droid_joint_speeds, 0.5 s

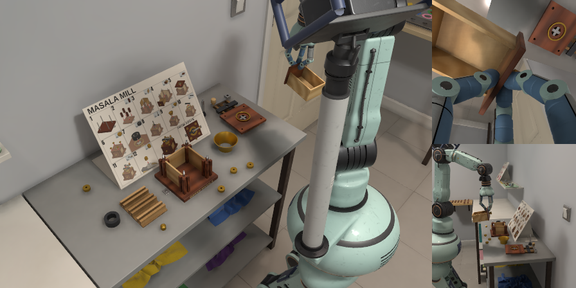R joints 35 -6 112 5 67 -26, 309 -197 341, 4 -1 -100, 98 -17 4, 3, tips 0 -13 146, 6 4 145, -7 4 145. Torso joints 305. Base. Camera -310 814 1049, 51 -52 -68, -70 -71 2

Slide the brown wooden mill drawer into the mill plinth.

[-0.28, -0.62, 0.55, -0.03, 0.03, -0.93, 1.00, 0.000, 0.000, 0.000, 0.000, 0.000, 0.000, -0.002, 0.000, 0.002, 0.000, 0.000, 0.000, 0.000]
